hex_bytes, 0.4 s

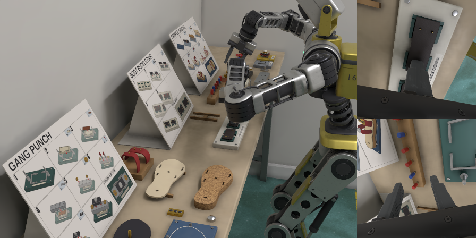R 235 603 2067, -38 92 11, 89 39 -24, 47. L 211 723 1722, 0 100 0, 96 0 -27, 0. Base. Camera 766, 0 38 92, 100 -1 0

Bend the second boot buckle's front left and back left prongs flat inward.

80080080080080080093186E80375C80E803802BA2800800800
